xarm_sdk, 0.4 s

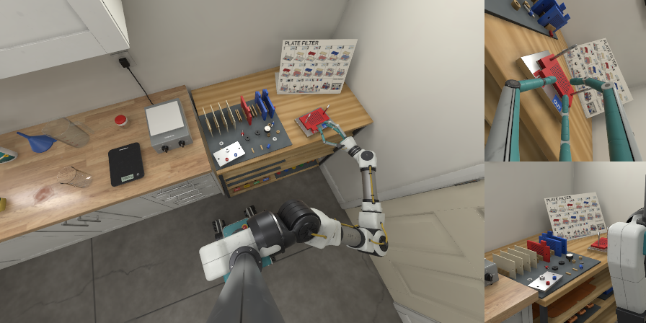R 426 -672 74, 96 12 -24, 23 -83 51, 37, tips 0 -28 199, 15 9 199, -25 14 200. Base. Camera 67 -32 973, 34 -13 -93, -36 -93 -1
arm.set_servo_cartesian([425.7, -672.4, 74.3, 115.0, -56.0, 76.1])
arm.set_gripper_position(181)
arm.move_thumb(0.0, -28.2, 199.1)
arm.move_index(15.5, 8.7, 199.2)
arm.move_middle(-25.1, 14.5, 199.5)
base.move(0.0, 0.0, 0.0)

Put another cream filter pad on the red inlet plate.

arm.set_servo_cartesian([425.4, -640.9, 135.9, 126.0, -36.3, 73.8])
arm.set_gripper_position(180)
arm.move_thumb(0.0, -27.8, 199.0)
arm.move_index(15.2, 8.6, 199.0)
arm.move_middle(-24.5, 14.9, 199.1)
base.move(0.1, 0.1, 0.0)
